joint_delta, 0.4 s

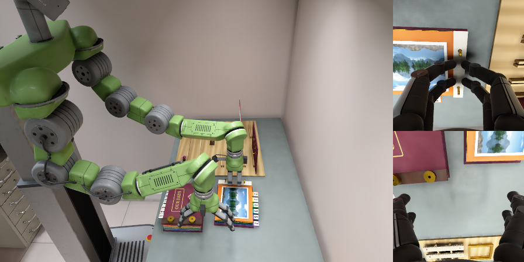R joints 9 -21 73 59 58 -144 60, 472 -256 105, 0 1 -100, 98 -19 0, 126, tips 18 -88 138, 18 88 138, -18 88 138, -18 -88 138. L joints -23 36 21 37 141 114 64, 609 -19 49, 1 1 -100, 18 98 1, 7, tips 19 11 145, 18 -12 145, -18 -12 145, -18 14 146. Torso joints 687. Base. Camera 465 -847 904, 0 82 -57, 100 -5 -7

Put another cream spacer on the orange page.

Rt500499499i500500500m500500499r500500500 L500500500500500500500515t500509502i500491502m500492501r500507501 B500500500
